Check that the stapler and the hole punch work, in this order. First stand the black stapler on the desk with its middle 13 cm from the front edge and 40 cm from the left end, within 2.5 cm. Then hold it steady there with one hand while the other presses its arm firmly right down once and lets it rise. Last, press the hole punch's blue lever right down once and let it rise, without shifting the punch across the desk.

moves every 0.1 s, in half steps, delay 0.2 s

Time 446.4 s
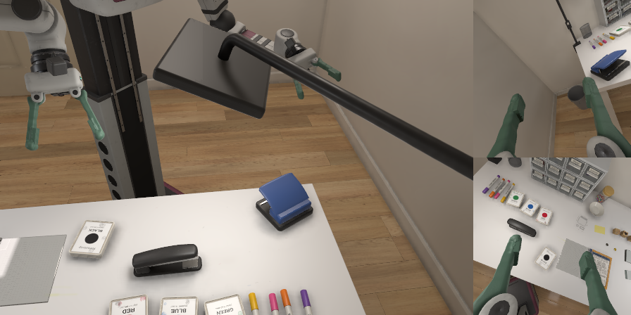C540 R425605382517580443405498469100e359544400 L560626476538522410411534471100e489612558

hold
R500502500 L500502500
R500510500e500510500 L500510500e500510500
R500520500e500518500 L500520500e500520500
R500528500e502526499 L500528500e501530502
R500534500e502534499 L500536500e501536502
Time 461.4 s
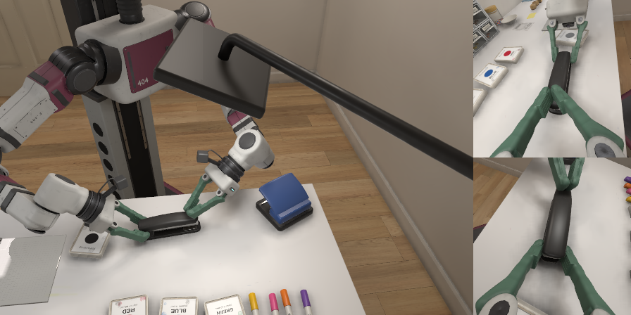C540 R448676390569571514520500402028e357634408 L474666395432557454444500583000e495630478

R502502499 L561458522504490500500
R502502499498500501540 L583474528505486497500
R502502499498500501540 L590486533505482497500
R503502501498500501540 L591490535505482497500
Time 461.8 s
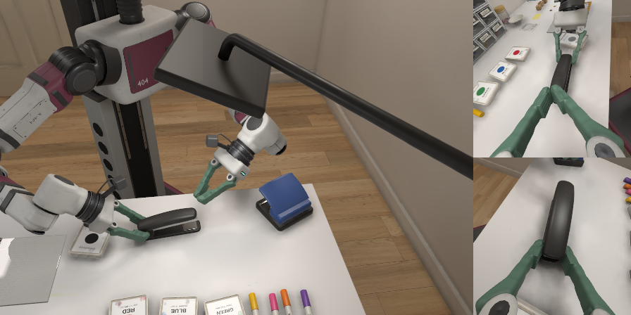C540 R448676390569571514521500402028e357634408 L483657399436559452439498579000e499633481

R503502501500500500540 L590492536504482495500
R500500500500500500537 L589492534504480495500
L584494535504480495500
R497498499 L580494535503480494500
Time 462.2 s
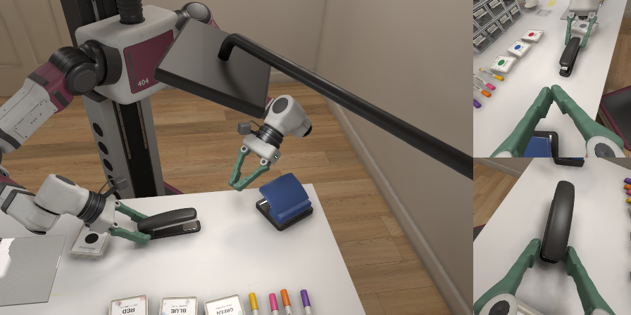C540 R449676390569571514521499402045e357635408 L503655407445563445428498569000e508636488

R490490498 L572498532503482494500
R479480500501500502500 L563500530504484495500
R472470499 L554498525503486496500
R472466499 L544498522503488496500
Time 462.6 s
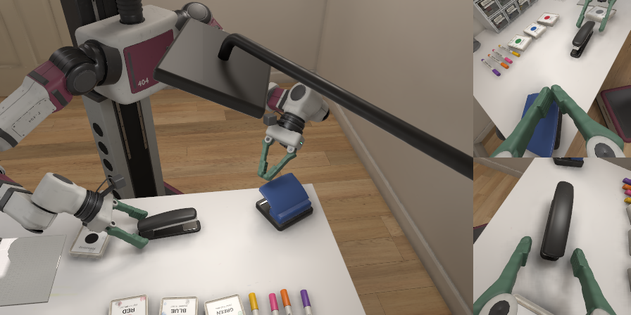C540 R447674390569571514521499402070e356632408 L520654414456567440419499558000e515636495

R474470498 L524500512501492497500
R474474498502498499500 L508500502
R470480495506494499500
R467486493512490501500 L500500500
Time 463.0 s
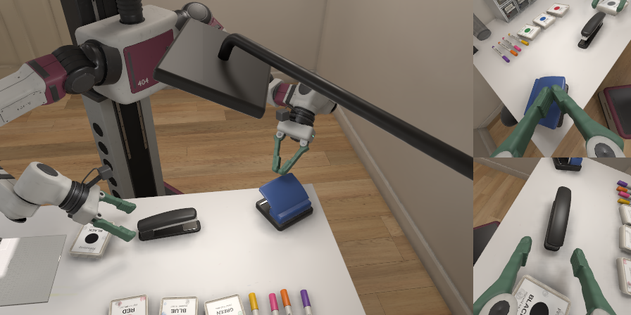C540 R441668390568572515521500402070e352615407 L528654418462568437415500552000e519636499

R464486492517486498500e511458494
R462480493518484495500e508476498
R460478494518484495500e500496500
R460480494516486496500e496502502
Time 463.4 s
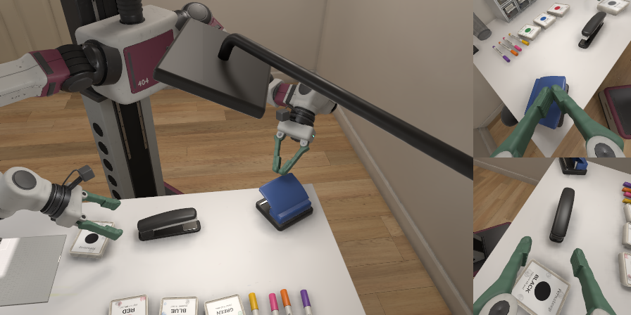C540 R433664388567569528529509405070e353599406 L528654418462568437415500552000e519636500

R465482494512490496500e498502501
R471482497509492495500e498498501
R484488500e502498499
R494498501503498501500
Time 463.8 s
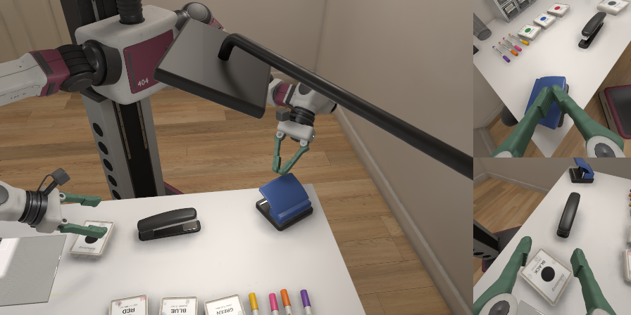C540 R425660387566563541539518409070e353598406 L528653417462568437415500552000e519636500

Re500502500
hold
hold
hold
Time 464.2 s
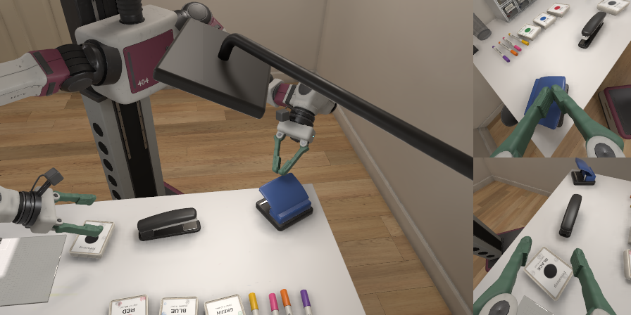C540 R424659387566562543540519410070e353599406 L528654418462568437415500552000e519636500

hold
L499514498
L499528498
L500534500
L500534500
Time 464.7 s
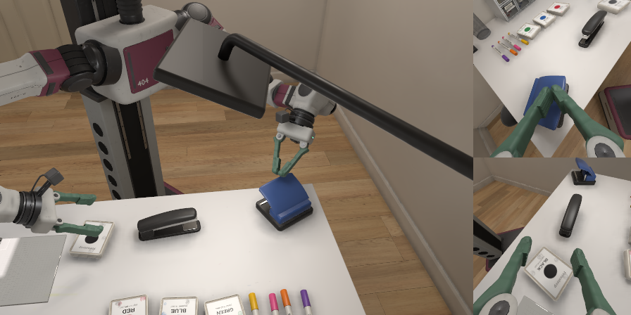C540 R424659387566562543540519410070e353598406 L528656417462568437415500552000e519637500

L498534501
L497532504
L499534503
L500534500
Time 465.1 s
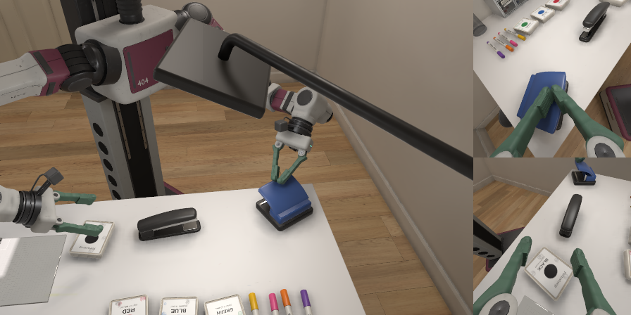C540 R423659387566562543540519410070e353599406 L527662418462568437415501552000e517640500

R504502498500500500500 L500534500
L502532499
R504502495 L502532499
L504530498
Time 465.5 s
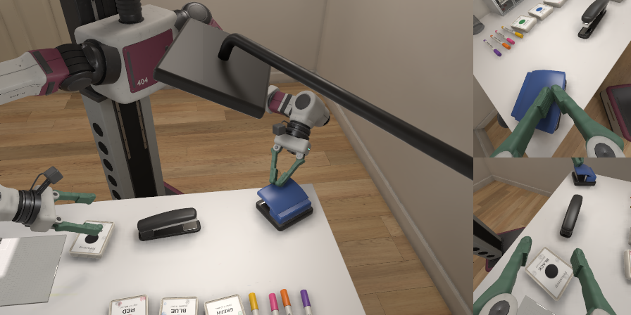C540 R423659388566562543540519410070e353598406 L527665419462567437415501552000e516642501

hold
hold
L500510500
L500486500
L502458504
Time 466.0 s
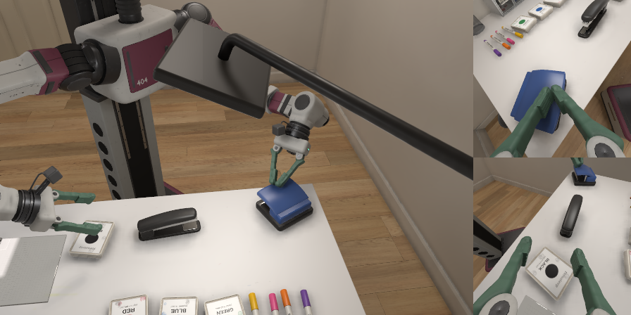C540 R423658388566562542540519410070e353598406 L527665419462567436415502552000e516642501

L505442509503500501540
L512434523502500499540
L520432533500500500540
L520444533500502500540
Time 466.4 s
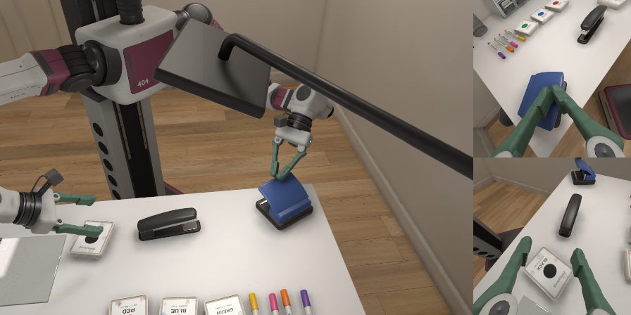C540 R424659387566562543540519410070e354598406 L528655420462568438414500552000e520638502

L518452529500502500540
L514462526500500500540
L511468521500500500540
L507482512500500500540
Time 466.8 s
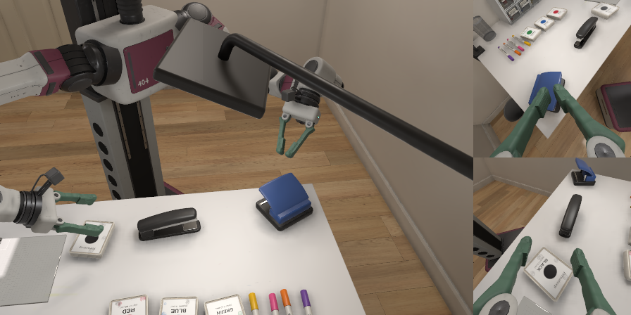C540 R424659387566562543540519410070e353598406 L532644426462569438415500552012e524634504

L502494504500500500540
L500502500501500502540
L500502500500500500533
L500500500
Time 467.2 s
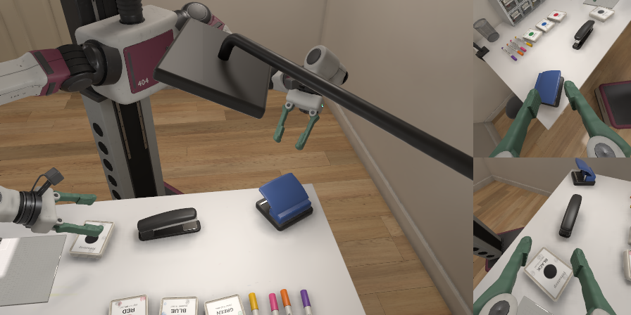C540 R424659387566562543540519410070e353598406 L533639429463569438414501552047e526632506

hold
hold
hold
hold
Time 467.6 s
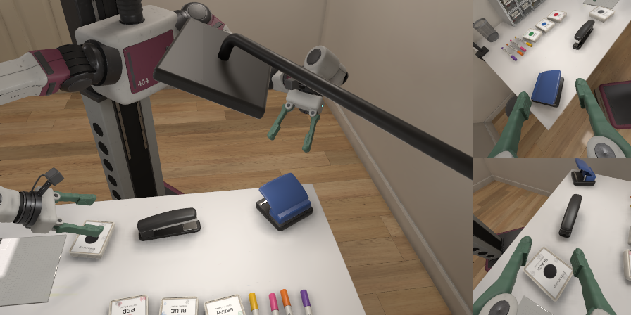C540 R424659387566562543540519410070e354598406 L533640429463569438414501552080e526632506

hold
hold
hold
hold
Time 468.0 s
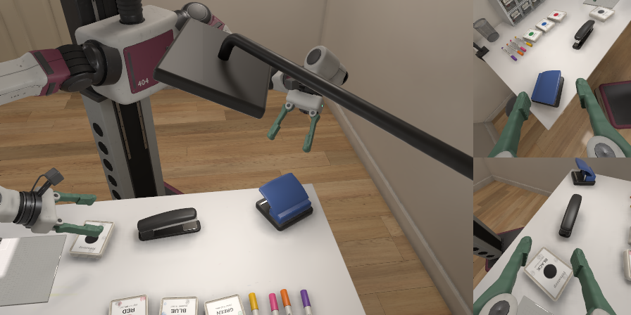C540 R424659387566562543540519410070e354598406 L533640429463569438414501552080e526632506

hold
hold
hold
hold
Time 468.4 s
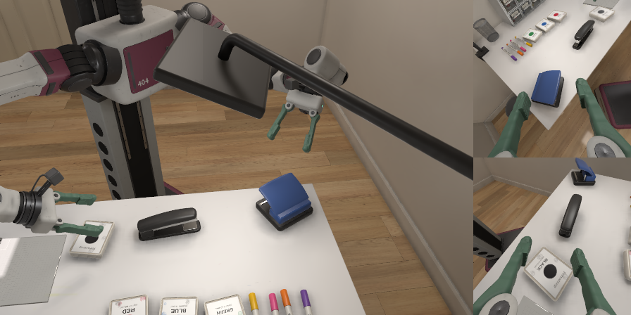C540 R424659387566562543540519410070e354598406 L533640429463569438414501552080e526632506

done
